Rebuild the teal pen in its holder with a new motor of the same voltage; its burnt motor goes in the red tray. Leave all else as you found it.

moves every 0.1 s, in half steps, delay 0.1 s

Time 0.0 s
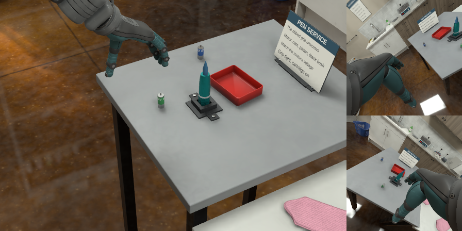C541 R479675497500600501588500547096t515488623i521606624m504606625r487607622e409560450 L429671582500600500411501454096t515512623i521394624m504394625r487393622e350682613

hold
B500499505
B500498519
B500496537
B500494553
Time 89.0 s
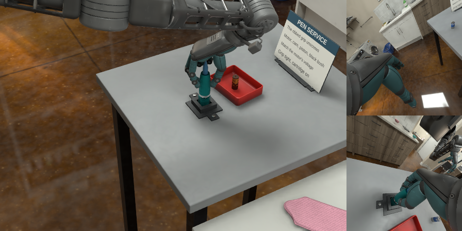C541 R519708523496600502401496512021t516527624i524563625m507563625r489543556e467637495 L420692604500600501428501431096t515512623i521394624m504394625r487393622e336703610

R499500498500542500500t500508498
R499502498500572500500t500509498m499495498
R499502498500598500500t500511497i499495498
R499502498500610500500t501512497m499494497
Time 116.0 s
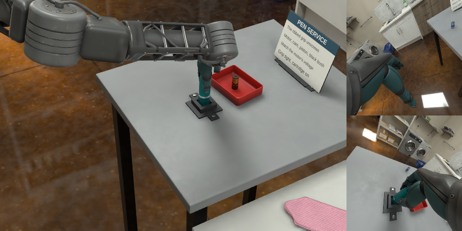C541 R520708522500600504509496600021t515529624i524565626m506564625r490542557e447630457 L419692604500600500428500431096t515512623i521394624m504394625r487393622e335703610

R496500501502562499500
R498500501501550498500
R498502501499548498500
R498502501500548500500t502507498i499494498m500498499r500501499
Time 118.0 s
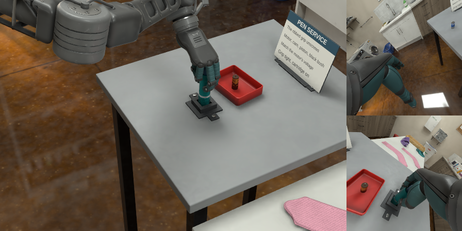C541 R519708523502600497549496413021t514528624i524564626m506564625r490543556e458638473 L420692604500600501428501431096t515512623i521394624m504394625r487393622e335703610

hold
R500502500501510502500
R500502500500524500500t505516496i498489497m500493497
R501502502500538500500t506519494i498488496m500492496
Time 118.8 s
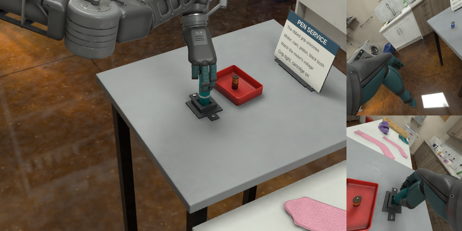C541 R520708523500600496512496401020t513529624i524563625m506564625r490543556e462641481 L420692604500600501428501431096t515512623i521394624m504394625r487393622e335703610

R501502502500554500500
R501500502500544500500t509519495m500490497e508502527
R501500502500532500500
R499502502500518500500t511519495m499489496e503492510
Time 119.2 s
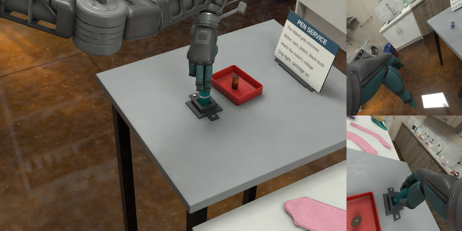C541 R520709523499600496476496403019t511530623i524563625m507565625r490543556e464644488 L420692604500600501428501431096t515512623i521394624m504394625r487393622e335703610

hold
Rt513518494m499488495
hold
Rt510514496i498492498m499491496
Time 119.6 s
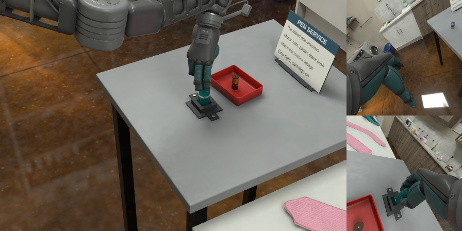C541 R520708523498600496468496405019t511530624i524562625m507566625r490543556e465643489 L420692604500600501428501431096t515512623i521394624m504394625r487393622e335703610

Rt503505499i499497499m499497499
R499500502502498501500t499499500i500501500m500501500
R499500502502496501500t499497500i500503500m500503500
R498498501500492500500t500495500i500505500m500505500
R498490501500484500500t502483500i500517499m500516499r500498504
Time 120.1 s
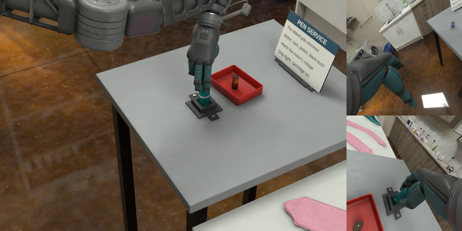C541 R520708523498600497470496405024t510528624i525565625m506568626r490543556e465643489 L420692604500600501428501431096t515512623i521394624m504394625r487393622e335703610

R500478500500474500500t503482500i499523499m500517499r500497506
R500460500500454500500t503486500i499518499m500512499r500498508
R499446498500434500500t503493500i499506500m500504500
R498438499500424500500r500500504
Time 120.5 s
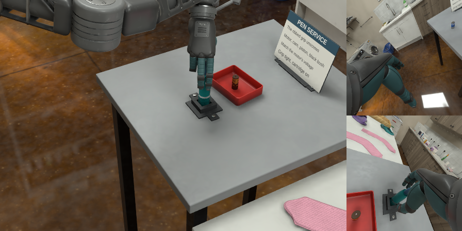C541 R520702524499600496496496400060t513511624i524587625m506585625r490540562e464640485 L420692604500600501428501431096t515512623i521394624m504394625r487393622e335703610

R498434499500420500500i500497501
R498432499500418500500r500500502
R493436498500418500500r500500501
R472448496500420500500
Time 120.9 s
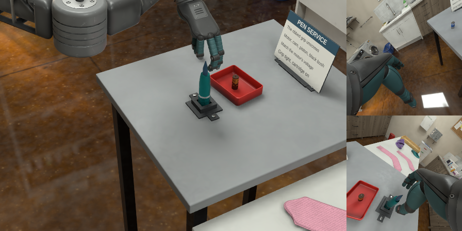C541 R519688523502600496553496415061t515509624i524584625m506584625r490541566e458634471 L420692604500600501428501431096t515512623i521394624m504394625r487393622e335703610

R450460494500420500500
R433474493501424502500
R429482494501432502500e419474422
R444488496502450501500e434488445
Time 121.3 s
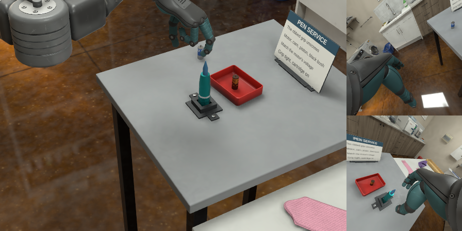C541 R508680522504600498591496458061t515509624i524584625m506584625r490540566e444627454 L420692604500600500428500431096t515512623i521394624m504394625r487393622e335703610

R466492498502468499500e454494466
R485498498500484500500e480494487
R496500499
hold
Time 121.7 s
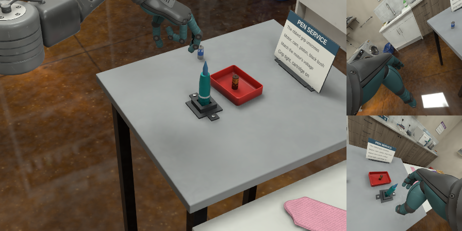C541 R502679522504600498597495478061t515509624i524584625m506584625r490540566e434624446 L420692604500600501428501431096t515512623i521394624m504394625r487393622e335703610

hold
hold
hold
hold
